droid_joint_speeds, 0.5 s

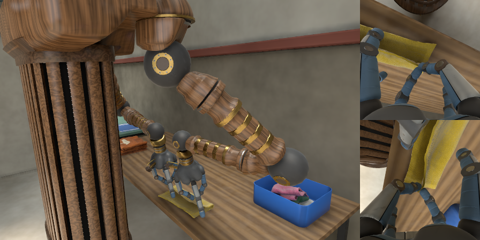R joints 48 51 -131 135 24 -96 126, 338 -53 81, 21 1 -98, 87 -46 19, 0, tips 0 -8 175, 116 0 177, 0 12 174, -115 0 177. L joints 58 63 -139 140 24 -87 71, 339 141 82, 21 0 -98, -87 46 -18, 0, tips 0 8 175, 115 0 177, 0 -6 172, -115 0 177. Torso joints 459. Base. Camera -314 -770 649, 62 76 -22, 77 -64 -4

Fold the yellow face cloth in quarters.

[0.00, -0.04, -0.17, -0.07, -0.18, 0.06, 0.07, 1.00, 0.000, 0.000, 0.000, 0.000, 0.000, 0.000, 0.000, 0.000, 0.000, 0.000, 0.000, 0.000, 0.01, -0.06, -0.19, -0.07, -0.23, 0.04, 0.07, 1.00, 0.000, 0.000, 0.000, 0.000, 0.000, 0.000, 0.000, 0.000, 0.000, 0.000, 0.000, 0.000, 0.000, 0.000, 0.000, 0.000]
